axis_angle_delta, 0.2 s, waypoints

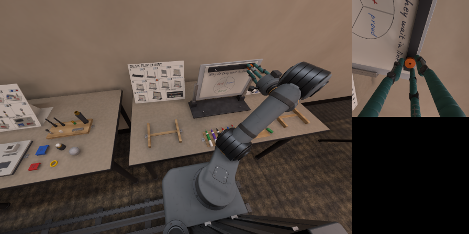R 607 -415 334, 100 0 -1, 0 83 55, 38. Base. Camera 14 155 734, 60 -11 -79, -17 -98 0

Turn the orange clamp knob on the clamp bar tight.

position: 0.0 0.1 0.0; rotation: -0.37 -0.76 0.53 0.3; gripper: 3.7
